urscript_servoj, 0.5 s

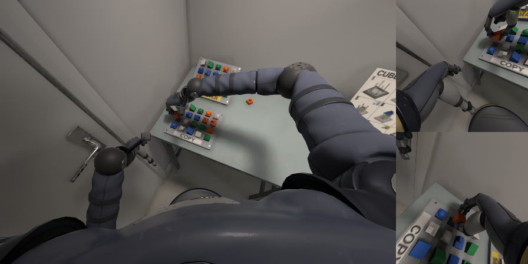R joints 75 22 -104 83 71 -33 11, 553 23 68, 0 0 -100, 52 86 0, 23, tips 15 28 124, 24 66 125, 6 66 125, -10 43 56, -22 42 51. L joints -14 13 -15 140 1 -93 49, 355 154 93, -5 -32 -94, -91 -37 17, 96, tips 15 12 123, 21 -106 124, 4 -106 125, -13 -107 122, -28 -104 102. Torso joints 740. Base. Camera 114 -11 653, 47 -8 -88, -17 -99 0
servoj([1.3145, 0.3770, -1.8148, 1.4474, 1.2381, -0.5723, 0.1911]) # right
rq_move(194) # right
set_thumb([0.015, 0.028, 0.124]) # right
set_index([0.024, 0.066, 0.125]) # right
set_middle([0.006, 0.066, 0.125]) # right
set_ring([-0.010, 0.043, 0.056]) # right
set_little([-0.022, 0.042, 0.051]) # right
servoj([-0.2470, 0.2288, -0.2532, 2.4393, 0.0138, -1.6151, 0.8490]) # left
rq_move(0) # left
set_thumb([0.015, 0.012, 0.123]) # left
set_index([0.021, -0.106, 0.124]) # left
set_middle([0.004, -0.106, 0.125]) # left
set_ring([-0.013, -0.107, 0.122]) # left
set_little([-0.028, -0.104, 0.102]) # left
set_torso([0.740])
set_base([0.000, 0.000, 0.0000])

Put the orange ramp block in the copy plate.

servoj([1.2788, 0.3523, -1.8457, 1.3886, 1.2437, -0.5211, 0.1624]) # right
rq_move(234) # right
set_thumb([0.016, 0.045, 0.119]) # right
set_index([0.023, 0.058, 0.123]) # right
set_middle([0.006, 0.058, 0.122]) # right
set_ring([-0.010, 0.042, 0.056]) # right
set_little([-0.021, 0.041, 0.052]) # right
servoj([-0.2481, 0.2289, -0.2534, 2.4383, 0.0136, -1.6130, 0.8492]) # left
set_base([0.000, 0.000, -0.0001])
